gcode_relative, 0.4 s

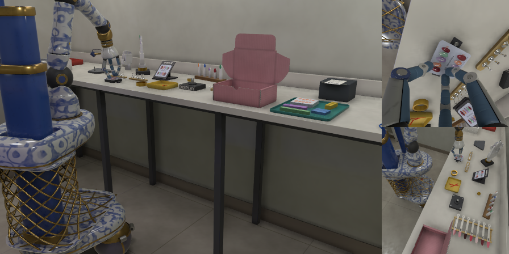R 468 -56 845, 19 -8 -98, 90 -39 20, 19, tips 0 -36 147, 7 4 147, -7 4 147. Base. Camera -1297 -922 1153, 92 24 -30, 24 -97 -1

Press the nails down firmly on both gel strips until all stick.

G91 G1 X2.6 Y-1.0 Z-4.1 A0.0 B0.0 C0.0 S18.2
